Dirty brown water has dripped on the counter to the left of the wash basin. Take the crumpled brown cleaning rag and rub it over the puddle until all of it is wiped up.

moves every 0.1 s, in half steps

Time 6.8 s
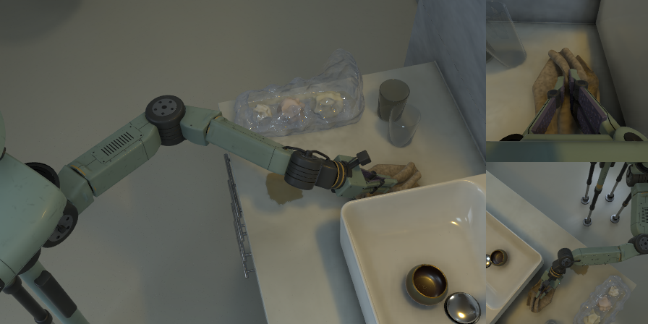C556 R568825451581555519523500403005e440800483

hold
R496484501501500502490
R486464502
R467446501
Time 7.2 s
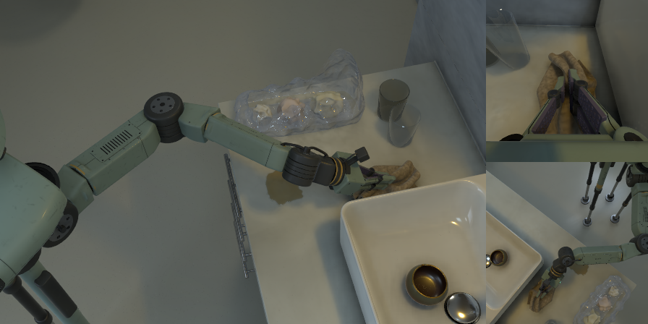C556 R566820451581556519523500403004e439798484

R447442503498500501500
R424450506
R406456509500498503500e439470546
R398472510500498506500
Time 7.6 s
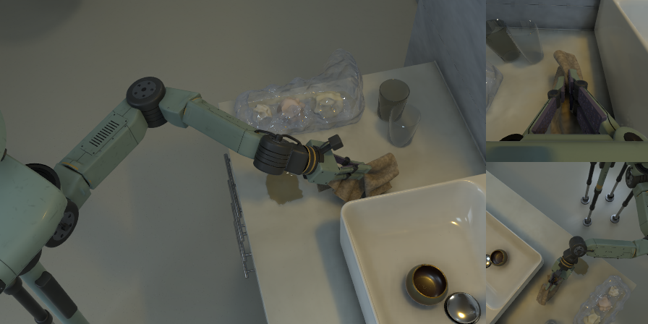C556 R552811452581556519524500403004e430793492

R391484508
R394496508498498504500
R391512508
R396526510500498506500
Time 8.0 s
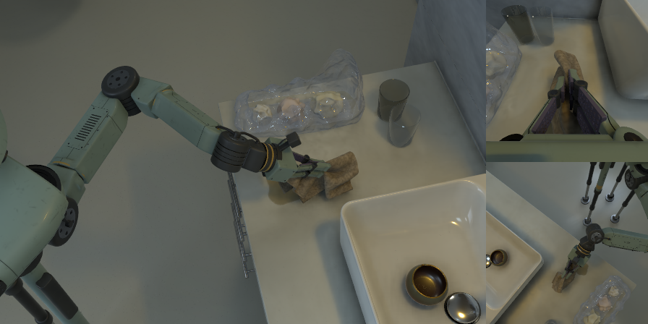C556 R525810453579558520525500403004e415793501

R400538508
R421546506
R441550505500500503500
R466542503
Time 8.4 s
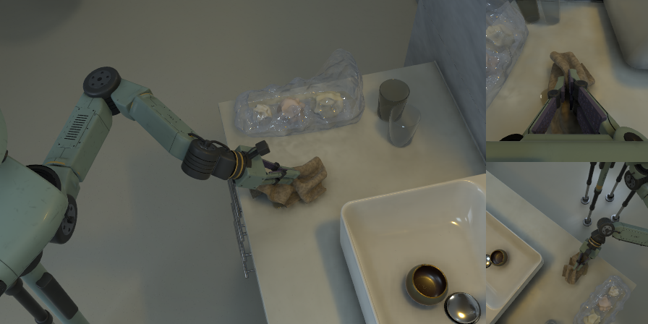C556 R510820455578560520525500403004e401798506

R480530501
R492516499
hold
hold
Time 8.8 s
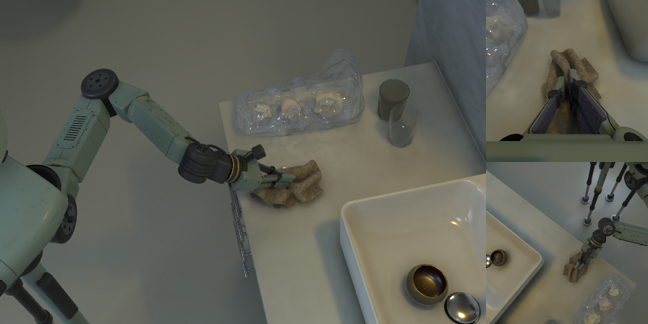C556 R508823455577560520525500403004e399800506

hold
R503502497
R510504494
R513508500
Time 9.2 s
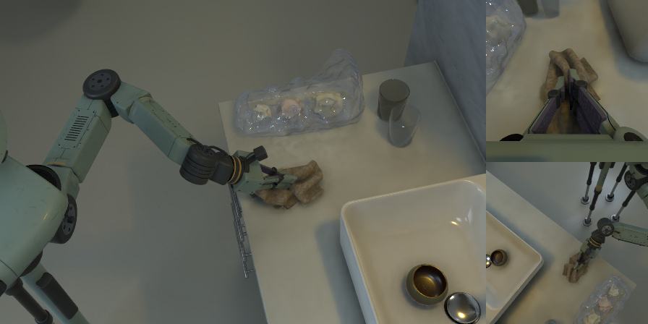C556 R510823454577560520525500403004e400800506

R510508518
R500506537
R487506550
R476506546
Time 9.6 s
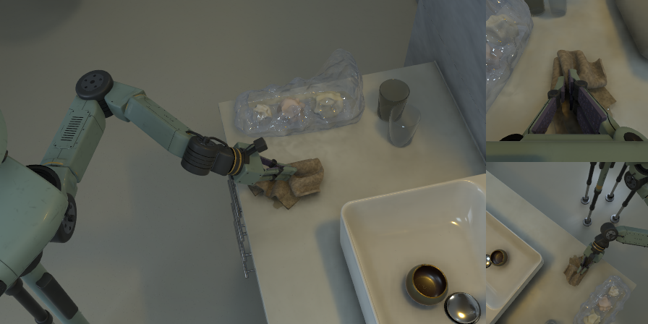C556 R509825462577560520525500403004e395802507

R468506530
R467504501
R473504471
R488504442
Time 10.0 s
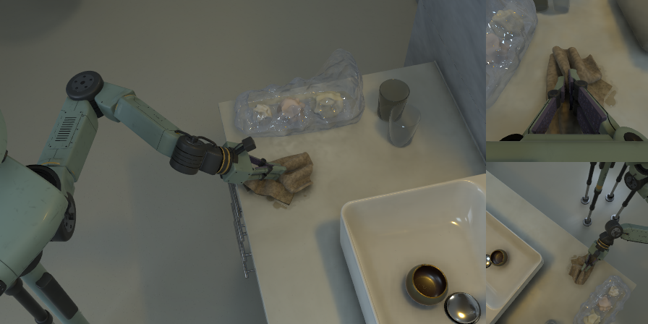C556 R503825460578560520525500403004e388804508

R505504422
R521504419
R533504428
R540504445498500501500
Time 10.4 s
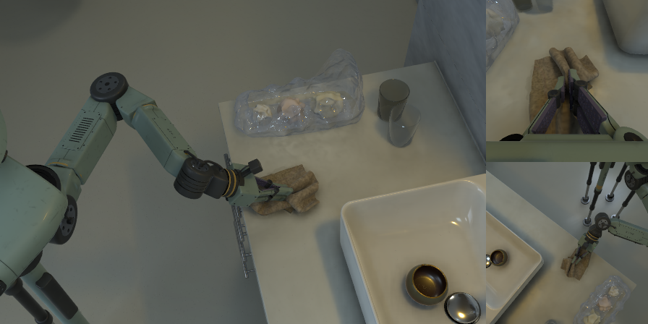C556 R508825445577560520525500403004e404802505

R543504474
R538504505
R527504538
R513504565
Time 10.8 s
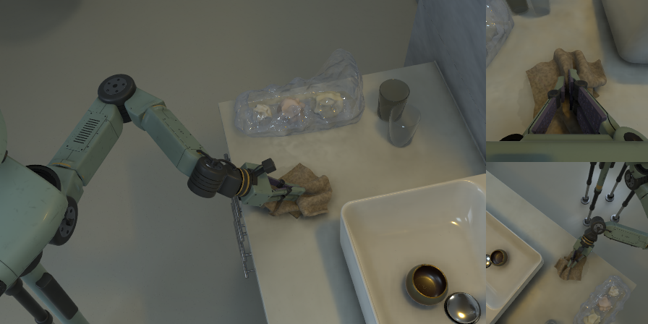C556 R514825449577560520525500403004e409802503

R497504583
R481504586
R467504575
R458504556
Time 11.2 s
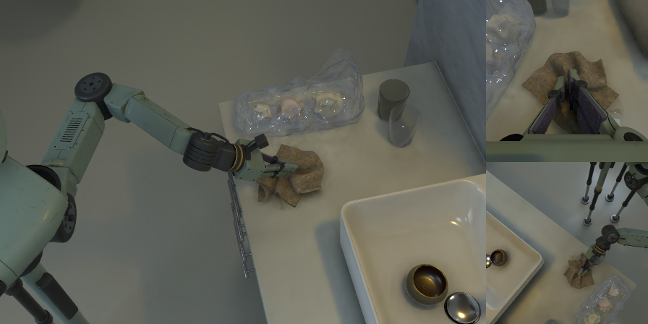C556 R509825465578560520525499403004e394805507

R457504523
R462504493
R472504458
R489504431
